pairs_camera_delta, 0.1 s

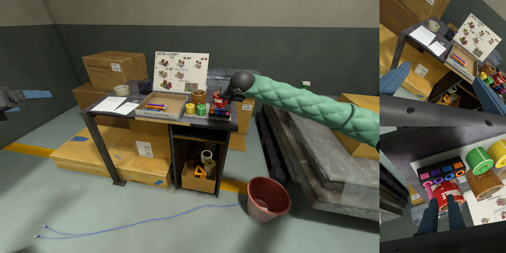R 187 -130 777, -3 17 98, -98 -19 0, 17. L -460 -71 437, 8 -23 97, 94 -30 -15, 110. Base. Camera 486, 0 -81 -58

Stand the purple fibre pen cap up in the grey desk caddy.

R: position x=-37 y=-10 z=+5 rotation rx=-5.3 ry=+1.6 rz=+8.5 | L: position x=+0 y=+0 z=+0 rotation rx=+0.0 ry=+0.0 rz=+0.0 | base forward=+0 left=+0 turn_left=+0.0
